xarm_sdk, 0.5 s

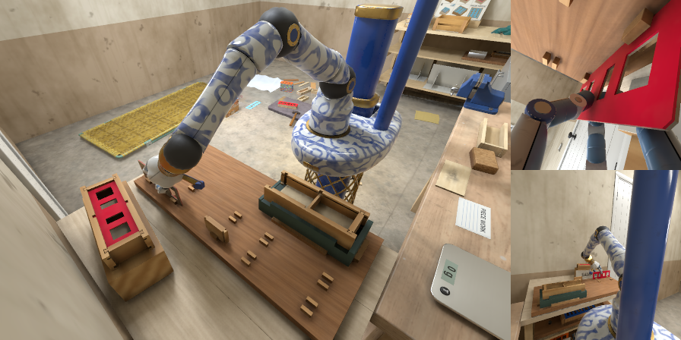R 626 -234 84, 1 -71 -71, 100 0 1, 0, tips 0 -10 147, 6 3 146, -5 4 147. Base. Camera 824 308 544, -57 -50 -65, -65 76 -1
arm.set_servo_cartesian([625.8, -234.0, 84.4, 179.4, 44.8, 89.5])
arm.set_gripper_position(0)
arm.move_thumb(0.0, -10.1, 146.8)
arm.move_index(5.9, 3.4, 146.1)
arm.move_middle(-5.2, 3.7, 147.1)
base.move(0.0, 0.0, 0.0)

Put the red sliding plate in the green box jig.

arm.set_servo_cartesian([625.5, -233.7, 98.5, 179.7, 44.7, 89.5])
arm.set_gripper_position(181)
arm.move_thumb(0.0, 15.4, 129.9)
arm.move_index(-22.1, -12.5, 120.7)
arm.move_middle(24.4, -14.2, 119.4)
base.move(0.0, 0.1, 0.0)
